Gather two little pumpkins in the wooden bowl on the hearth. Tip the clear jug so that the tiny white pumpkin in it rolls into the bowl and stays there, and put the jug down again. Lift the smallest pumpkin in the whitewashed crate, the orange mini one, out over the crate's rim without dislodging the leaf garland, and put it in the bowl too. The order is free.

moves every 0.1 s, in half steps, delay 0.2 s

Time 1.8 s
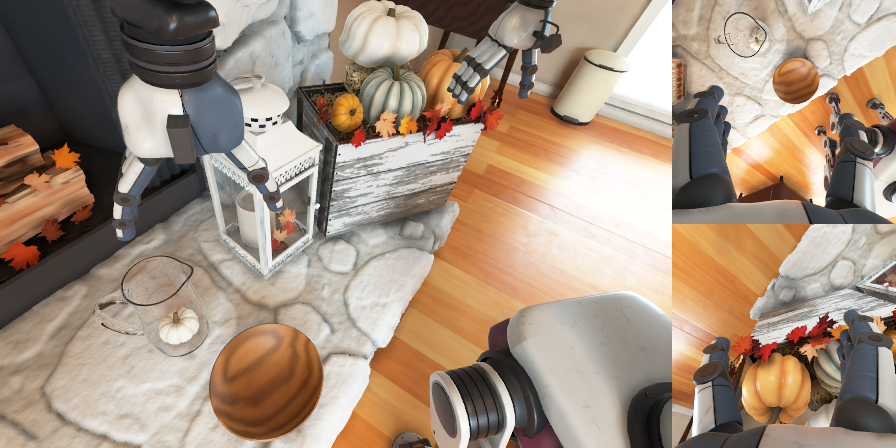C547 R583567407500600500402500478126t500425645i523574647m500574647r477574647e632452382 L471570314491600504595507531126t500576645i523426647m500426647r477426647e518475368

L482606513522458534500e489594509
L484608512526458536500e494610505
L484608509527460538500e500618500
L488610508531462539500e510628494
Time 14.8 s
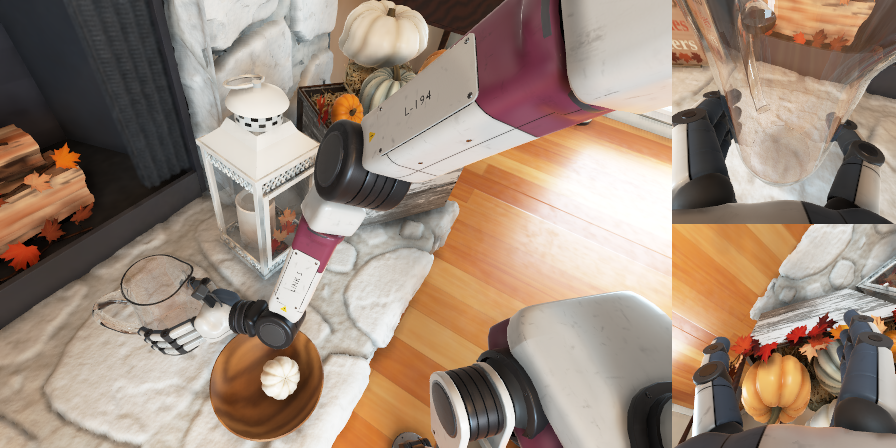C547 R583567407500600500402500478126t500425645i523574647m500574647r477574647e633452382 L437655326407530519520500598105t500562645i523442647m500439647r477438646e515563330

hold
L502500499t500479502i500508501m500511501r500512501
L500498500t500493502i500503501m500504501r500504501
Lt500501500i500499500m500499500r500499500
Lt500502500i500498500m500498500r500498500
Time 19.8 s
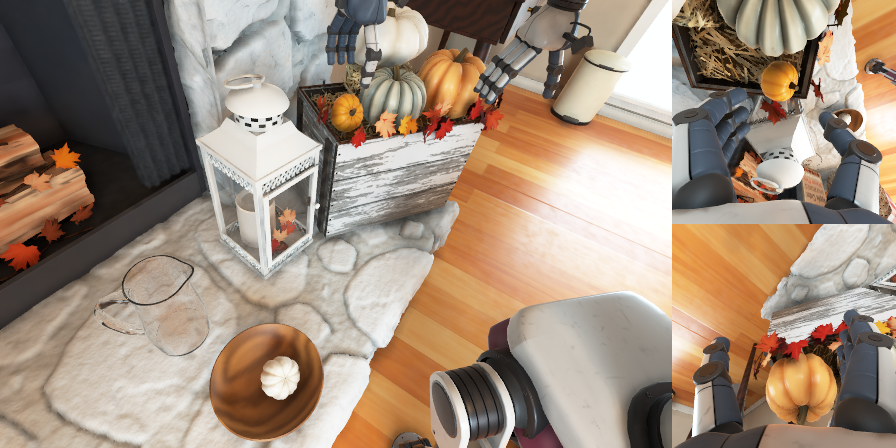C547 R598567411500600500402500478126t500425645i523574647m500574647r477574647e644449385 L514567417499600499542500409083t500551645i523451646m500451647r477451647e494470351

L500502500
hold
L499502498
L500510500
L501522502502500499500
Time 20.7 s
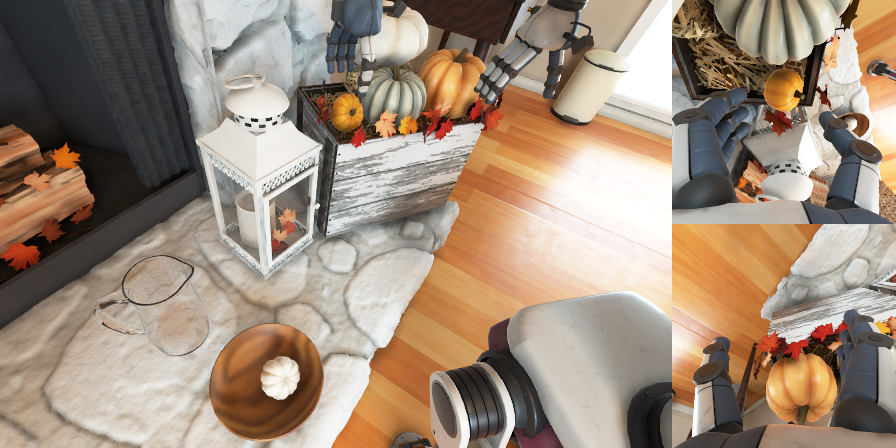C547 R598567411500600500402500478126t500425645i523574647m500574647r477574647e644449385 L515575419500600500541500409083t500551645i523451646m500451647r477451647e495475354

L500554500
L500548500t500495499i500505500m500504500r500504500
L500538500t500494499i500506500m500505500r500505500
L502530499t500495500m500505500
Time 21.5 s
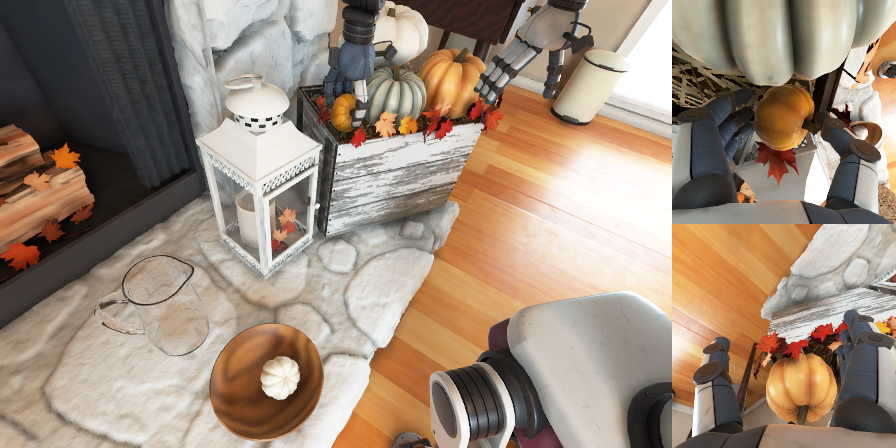C547 R598567411500600500402500478126t500425645i523574647m500574647r477574647e644449385 L515592419500600500540500408072t500546645i523458646m500457646r477457647e498486358

L500500500t500496500i500505500m500505500r500505500
Lt500496500m500505500r500505500
Lt500495500i500505500m500505500r500505500
Lt500495500i500505500m500505500r500505500
Lt500495500i500505500m500505500r500505500
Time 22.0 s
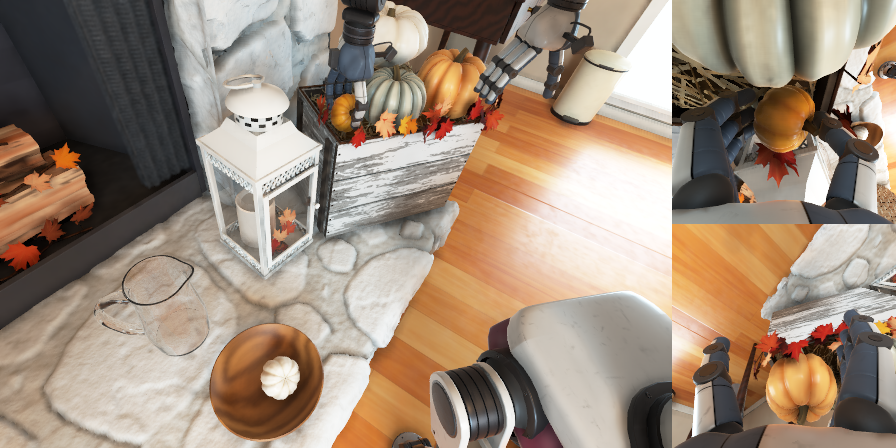C547 R598567411500600500402500478126t500425645i523574647m500574647r477574647e644449385 L515592419500600500540501408064t500543645i523462646m500462647r477462647e498486358

Lt500495500i500505500m500505500r500505500
Lt500500499i500505500m500499500r500505500
Lt500501500i500505500m500499500r500505500
Li500500501r500501500
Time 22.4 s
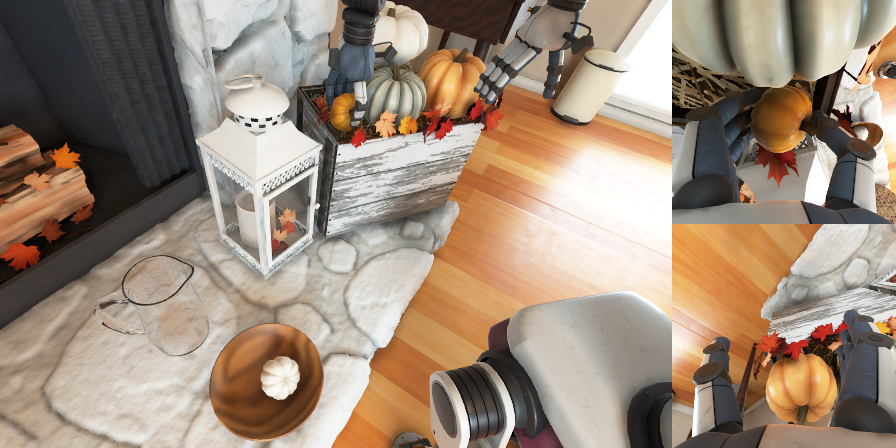C547 R598567411500600500402500478126t500425645i523574647m500574647r477574647e644449385 L515592419500600500540501408059t500540645i523468646m500464647r477468647e498486358

Lt500493500i500501500m500503500r500501500
Lt500487498i500503499m500506499r500503499
Lt500484498i500506499m500508499r500506499
L500498500i500507499
L500488500t500486498i500508499m500509499r500508499
L500474500
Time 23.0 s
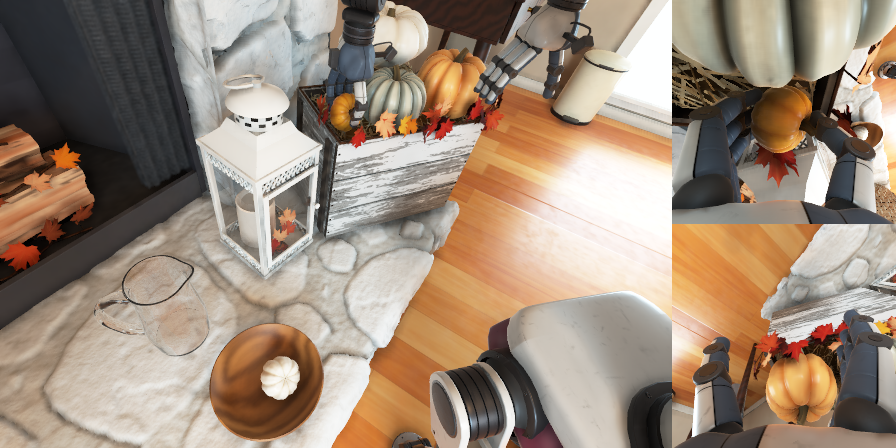C547 R598567411500600500402500478126t500425645i523574647m500574647r477574647e644449385 L515592419500600500540501408055t500538645i523469647m500465647r477469647e498486358

L500450500
L500428500
L500412500e493444480
L500408500
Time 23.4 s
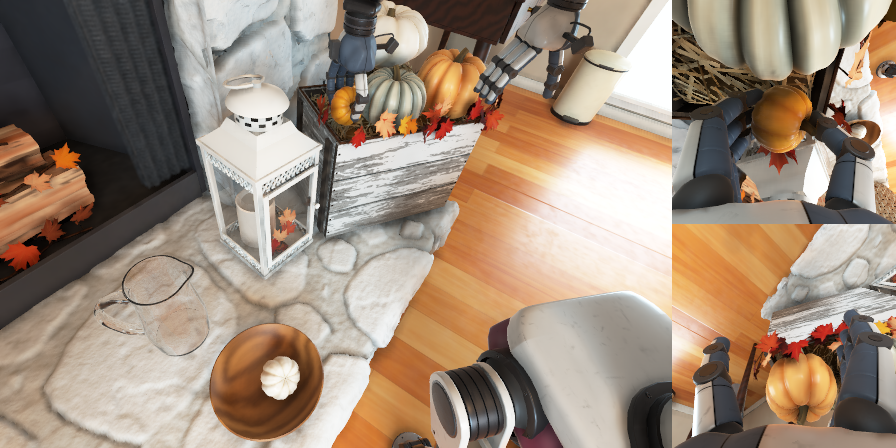C547 R598567411500600500402500478126t500425645i523574647m500574647r477574647e644449385 L515585419500600501540501408055t500538645i523469647m500466647r477470647e496479355

L500422500
L500446500
L500472500
L500490500
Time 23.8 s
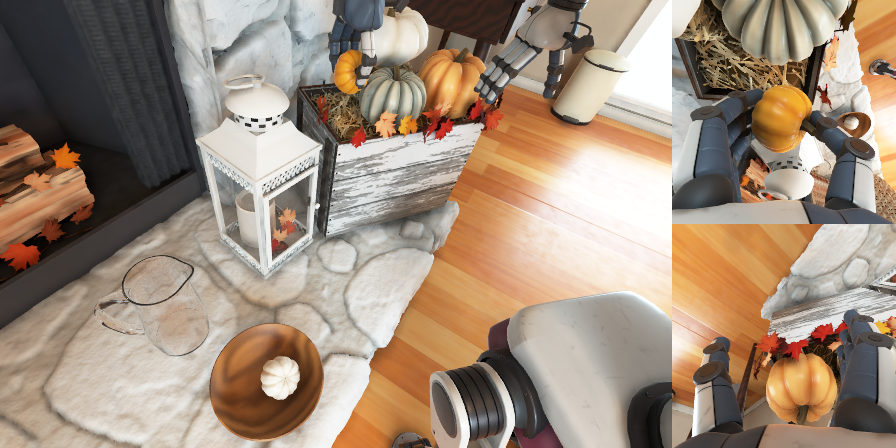C547 R598567411500600500402500478126t500425645i523574647m500574647r477574647e644449385 L515567419500600501540501408055t500538645i523469647m500466647r477470647e495470351

L500498500
hold
L502500499
L505498488497500503500
L513496473494500505500
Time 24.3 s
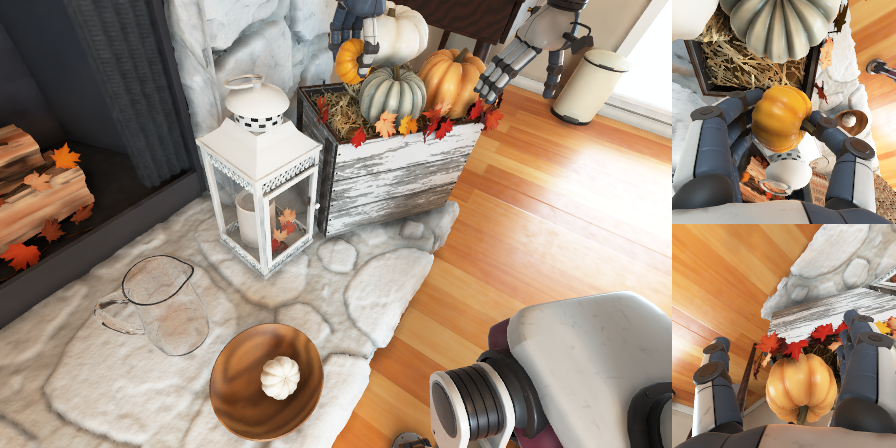C547 R598567411500600500402500478126t500425645i523574647m500574647r477574647e644449385 L515565419500600501540501408055t500538645i523469647m500466647r477470647e495469351

L528494450489500512500
L538494428486500517500e525458502
L542496411483500520500e532454504
L544502401483498523500e536456506
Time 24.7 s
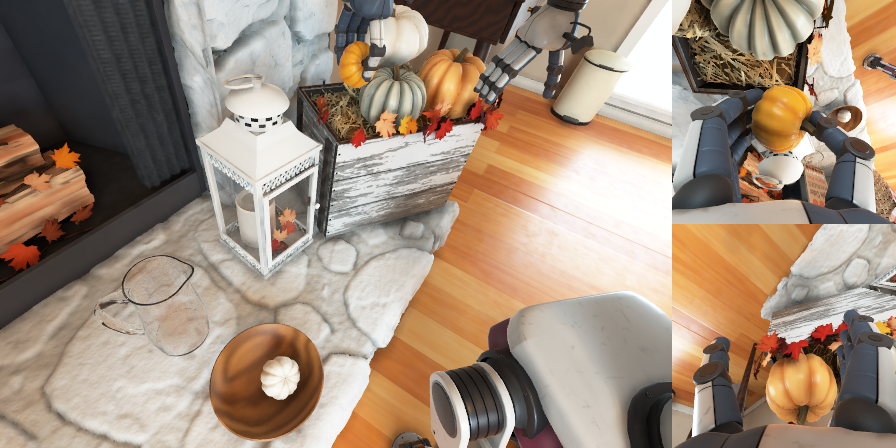C547 R598567411500600500402500478126t500425645i523574647m500574647r477574647e644449385 L519564411493600495540498408055t500538645i523469647m500466647r477470647e497464351

L543512397485498523500e526474506
L538522396490500522500e504502505
L529536399496502520500e499514508
L521550405502506517500e513516518
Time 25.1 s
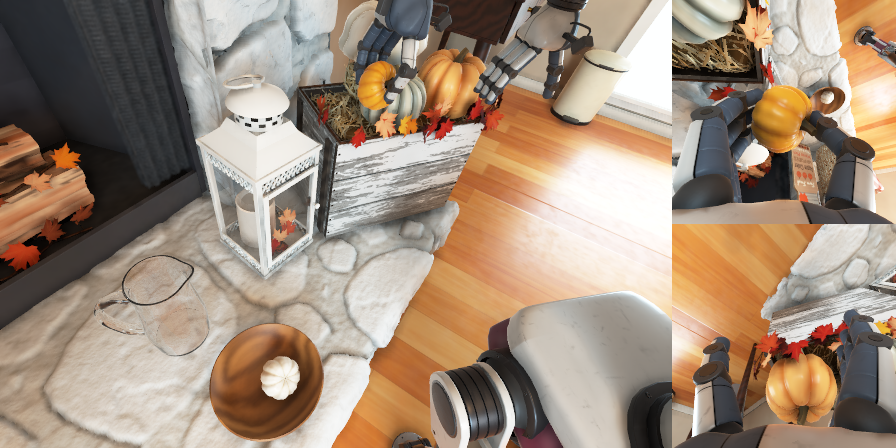C547 R598567411500600500402500478126t500425645i523574647m500574647r477574647e644449385 L528565389477596485541495409055t500538645i523469647m500466647r477470647e502458352

L511562411505510515500
L499572416509514511500
L489580423509520508500
L484586429507526505500
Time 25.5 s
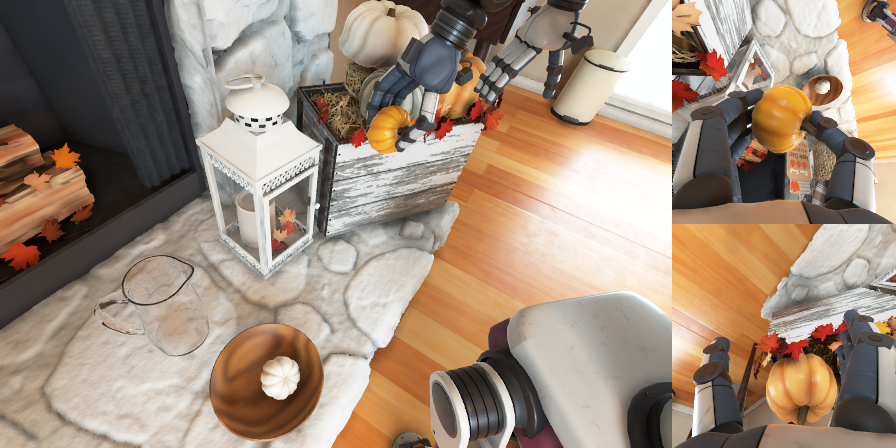C547 R598567411500600500402500478126t500425645i523574647m500574647r477574647e644449385 L531579367463592491534504406055t500538645i523469647m500466647r477470647e506463357

L477586433507532502500e494580524
L472588437506536500500e495586522
L466588439503538500500e497590518
L465586441500542500500e491596508
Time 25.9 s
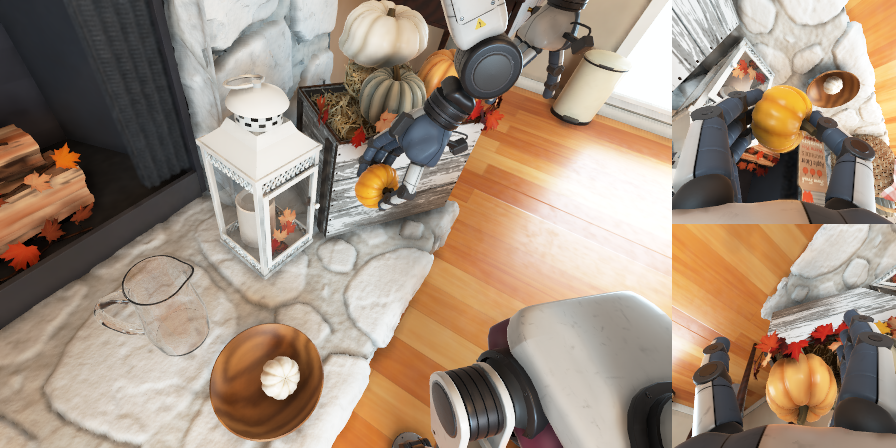C547 R598567411500600500402500478126t500425645i523574647m500574647r477574647e644449385 L526596354460592502516509402055t500538645i523470647m500466647r477470647e507479363

L461584439497544500500e483598496
L456582440496544501500
L454580440494546500500
L449578438492548499500
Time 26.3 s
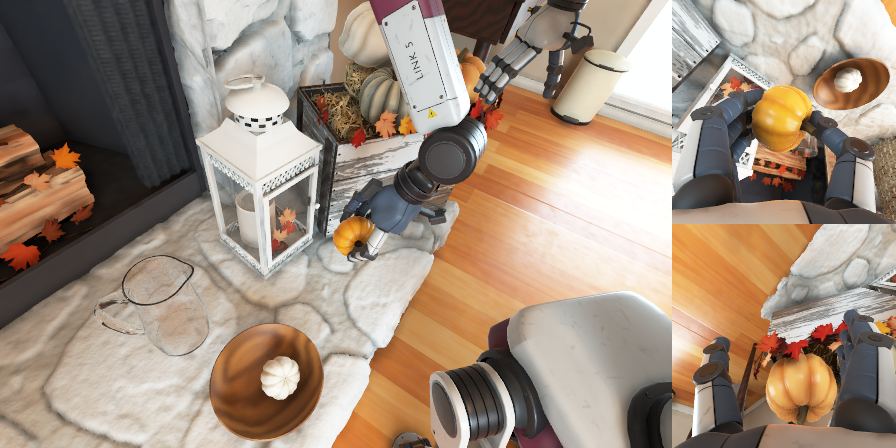C547 R598567411500600500402500478126t500425645i523574647m500574647r477574647e645449385 L518615341462592513485508402055t500538645i523470647m500466647r477470647e504500363

L445574436487548498500
L439570439486548496500e478560469
L434562441485546492500
L426554442482542489500
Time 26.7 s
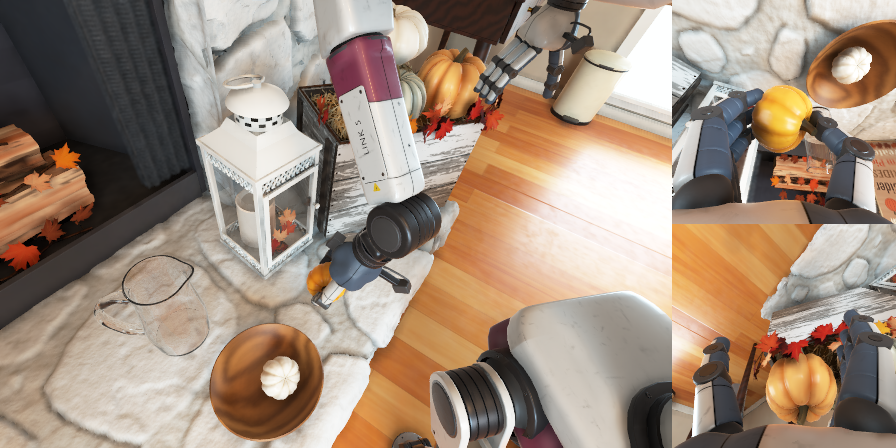C547 R598567411500600500402500478126t500425645i523574647m500574647r477574647e644449385 L507632327469593519451502413055t500538645i523470647m500466647r477470647e501516358

L420544447479536484500
L416532454477530480500
L419518464478520477500
L428506475480510477500
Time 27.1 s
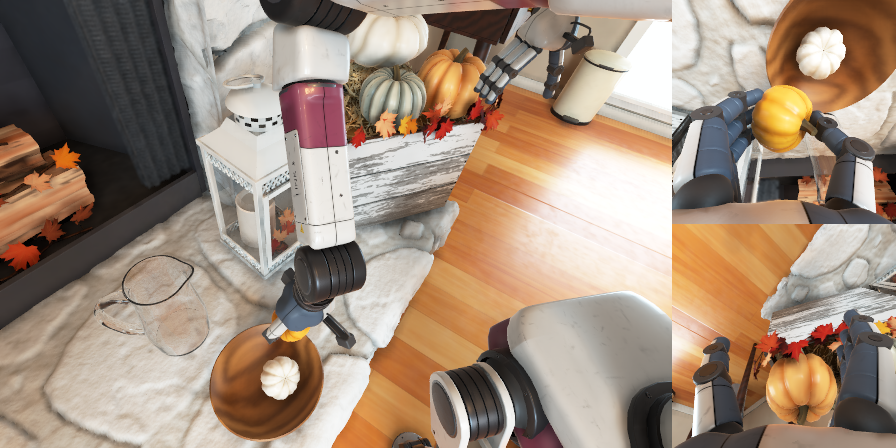C547 R598567411500600500402500478126t500425645i523574647m500574647r477574647e644449385 L491644315484598513427497432055t500538645i523470647m500466647r477470647e492519349

L447500485486504483500e439464439
L467498492491502489500e458474454
L485498497e480488477
Le495496494
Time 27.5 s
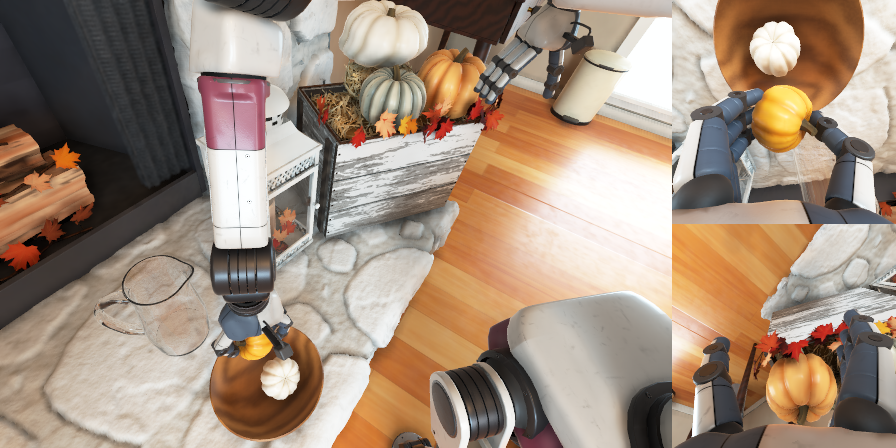C547 R598567411500600500402500478126t500425645i523574647m500574647r477574647e644449385 L477645310499600501422500437055t500538645i523470647m500466647r477470647e480512337

hold
hold
L500508500
L500518500498500501500
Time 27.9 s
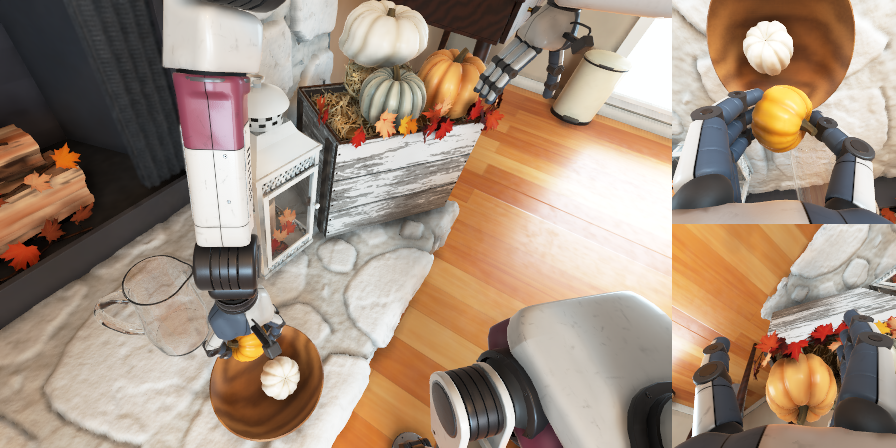C547 R598567411500600500402500478126t500425645i523574647m500574647r477574647e644449385 L476645310500600500422500438055t500538645i523470647m500466647r477470647e479512336

L502536499
L501548502
L500552500
L500550500
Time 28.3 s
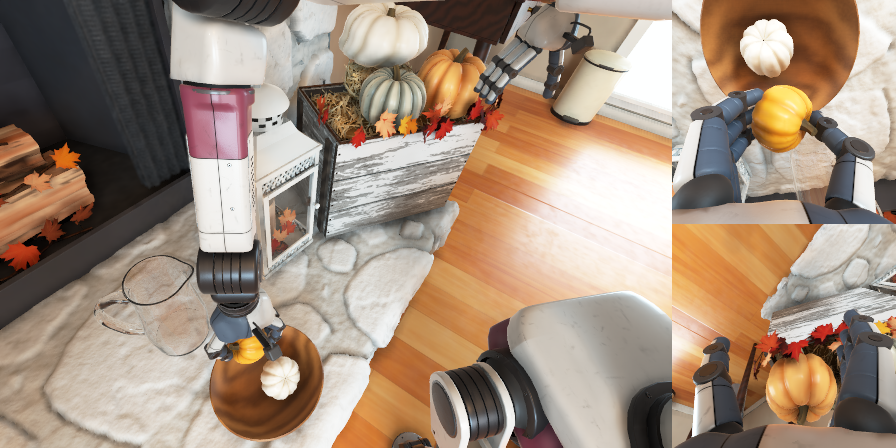C547 R598567411500600500402500478126t500425645i523574647m500574647r477574647e644449385 L476651310500600499422499438055t500538645i523470647m500466647r477470647e480519335

L502544499
L503536497
L506528495
L509522492
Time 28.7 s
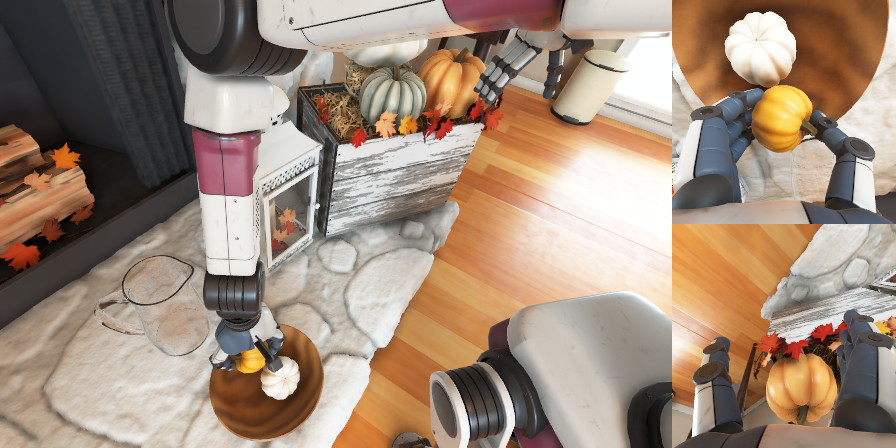C547 R598567411500600500402500478126t500425645i523574647m500574647r477574647e644449385 L476662309500600499422499438055t500538645i523470647m500466647r477470647e482528332

L512518492
L510516494
L509514495
L506510498
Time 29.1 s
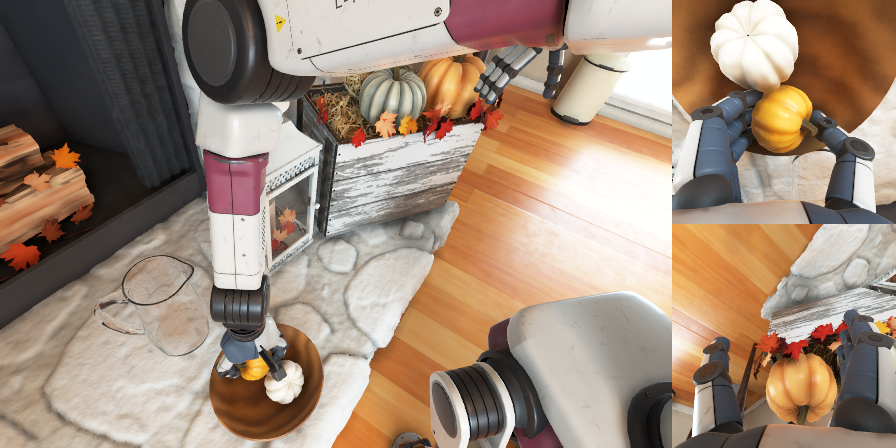C547 R598567411500600500402500478126t500425645i523574647m500574647r477574647e644449385 L478666308500600499422499438054t500538645i523470647m500466647r477471647e485533332

L503506500
hold
hold
hold
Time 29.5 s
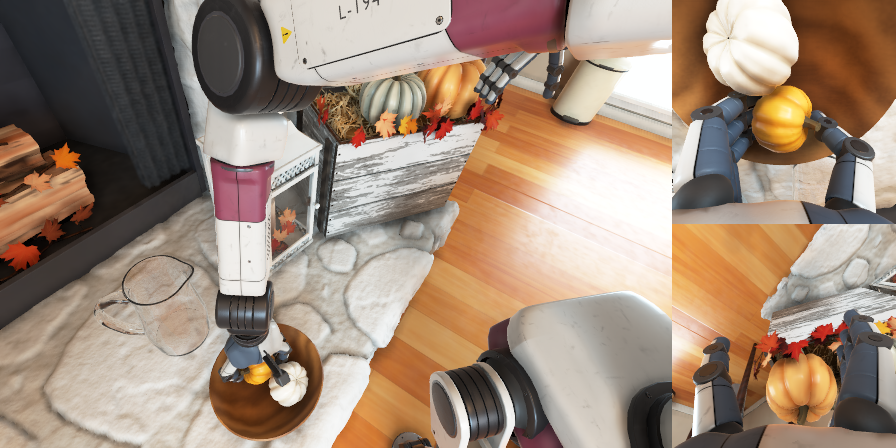C547 R598567411500600500402500478126t500425645i523574647m500574647r477574647e644449385 L480668307500600499422499438053t500538645i523470647m500467646r477472646e485534332

Lt500490498i500504499m500503499r500503499
Lt500498500i500501500m500501500r500501500
Lt500501500i500499500m500499500r500499500
Lt500503500i500498500m500498500r500497500
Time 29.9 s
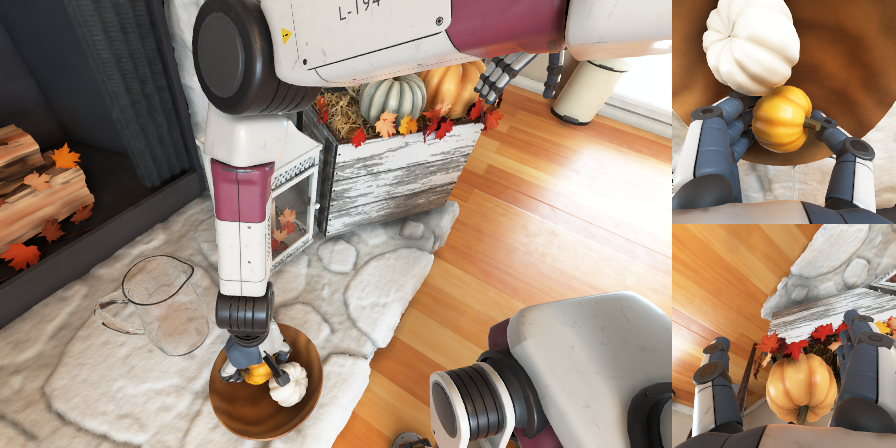C547 R598567411500600500402500478126t500425645i523574647m500574647r477574647e644449385 L480668307500600500422499438054t500538645i523469647m500467646r477472646e485534332

Lt500503500i500496500m500496500r500496500
Lt500505500i500493500m500494500r500493500
Lt500508500i500490500m500492500r500487500
Lt500506500r500489500
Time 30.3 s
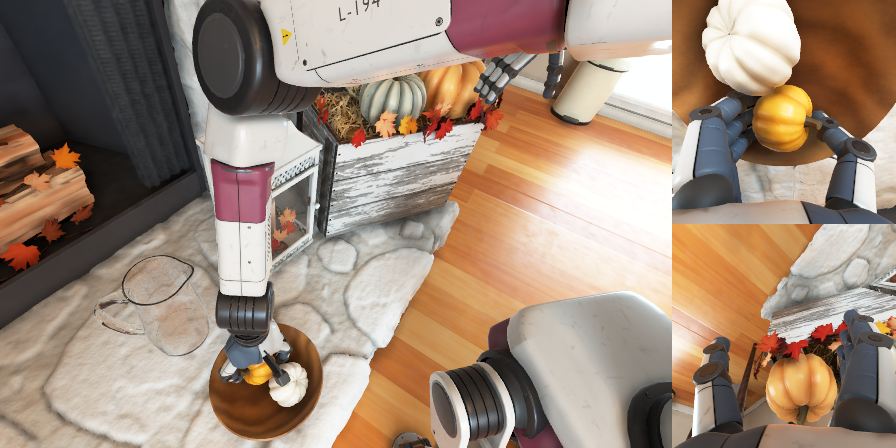C547 R598567411500600500402500478126t500425645i523574647m500574647r477574647e644449385 L480668307500600500422500438059t500541645i523467647m500465646r477469646e485534332

Lt500501500
hold
hold
hold
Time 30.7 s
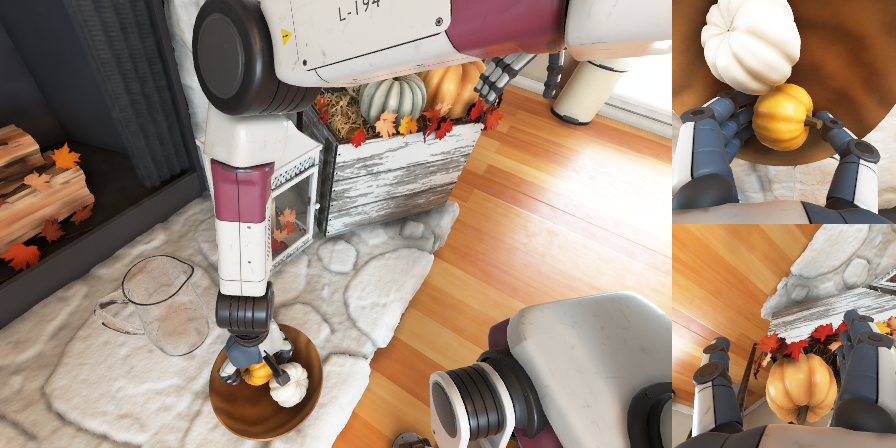C547 R598567411500600500402500478126t500425645i523574647m500574647r477574647e644449385 L480668307500600499422499438070t500545645i523458647m500458646r477457646e485534332

hold
L498502501
L498500501e493498492
L500494500
L500484500502500499500
L500470500
L500454500t500506500i500493500m500493500r500494500
